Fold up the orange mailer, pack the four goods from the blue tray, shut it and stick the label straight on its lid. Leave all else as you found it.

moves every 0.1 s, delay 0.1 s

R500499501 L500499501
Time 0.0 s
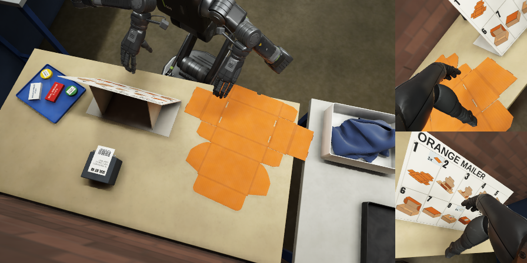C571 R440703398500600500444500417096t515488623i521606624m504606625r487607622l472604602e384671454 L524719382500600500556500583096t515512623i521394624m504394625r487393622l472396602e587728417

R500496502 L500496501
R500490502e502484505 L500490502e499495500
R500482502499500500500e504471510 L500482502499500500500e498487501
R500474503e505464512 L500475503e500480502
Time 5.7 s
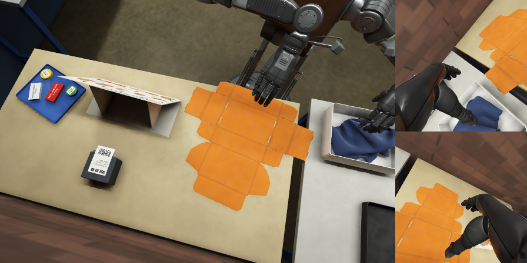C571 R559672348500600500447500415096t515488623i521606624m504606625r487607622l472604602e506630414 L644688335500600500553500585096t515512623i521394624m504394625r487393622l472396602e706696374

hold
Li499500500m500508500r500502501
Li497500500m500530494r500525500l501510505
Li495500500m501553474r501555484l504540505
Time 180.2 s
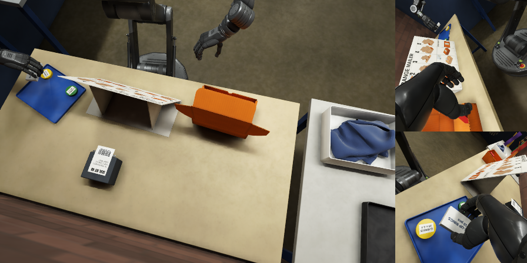C571 R313727405499600500600501497043t516519624i521577625m504577625r488576622l472572609e272668475 L508709411498599483600500491052t515486624i521420625m504419625r488419621l473417609e544652488

R552491531500515499500
R552491531501515499500
R548491529500514499500
R530494518500509499500
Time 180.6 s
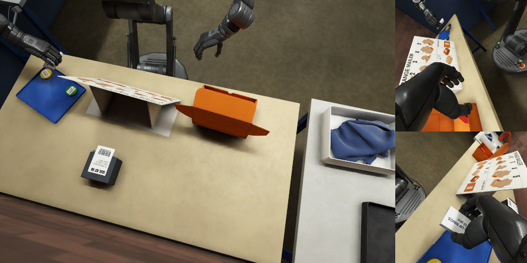C571 R334723418499600500597501476043t516519624i521577625m504577625r488576622l472572609e270665486 L508709411498599483600500491052t515486624i521420625m504419625r488419621l473417609e544652488

R510497506
hold
hold
R499500498500500499500
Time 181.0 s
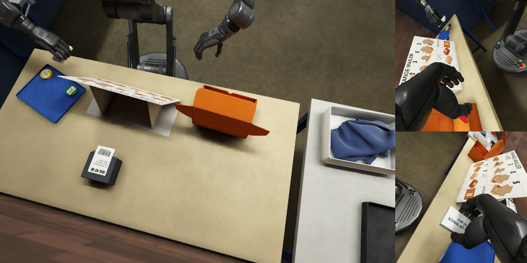C571 R342721423500600500595500468043t516519624i521577625m504577625r488576622l472572609e270664487 L508709411498599483600500491052t515486624i521420625m504419625r488419621l473417609e544652488

R499500499t500541484i500474493m500486497
B500503500
B502510501
B504520502
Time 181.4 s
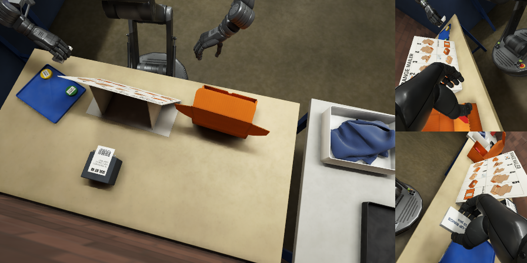C571 R342722423501600500595499468043t514519624i521576625m504577625r488576622l472572609e270664488 L508709411499599483600500491052t515486624i521420625m504419625r488419621l473417609e545652488

Rt502541485i499476494 B505530502
B507540502
B508549503
Rt502540486m501487497 B509555504
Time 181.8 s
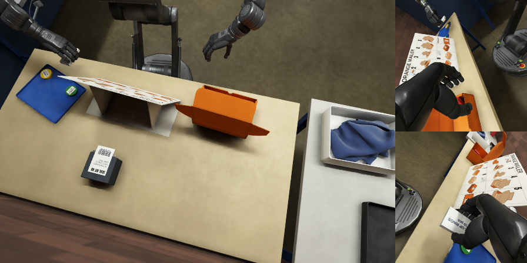C571 R354722420501600500595499468043t514519624i521576625m504576625r488576622l472572609e282664483 L520709408499599483600500492052t515486624i521420625m504419625r488419621l473417609e557652485

B510559505
B510561505
B510561504
Rt502539486i499477494 B510560504
